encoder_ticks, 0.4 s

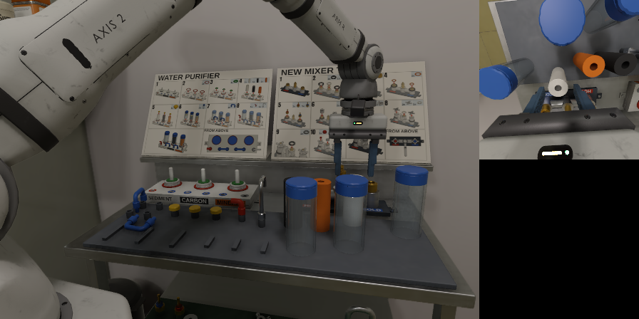R joints 32 46 74 1 60 -37, 614 -345 136, 1 1 -100, -8 100 1, 57. Torso joints 508. Camera -92 -338 343, 91 33 -25, 33 -94 -4
2413,2568,2891,2054,2732,1627,57,508

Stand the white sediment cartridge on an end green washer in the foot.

2413,2593,2904,2054,2694,1626,57,508
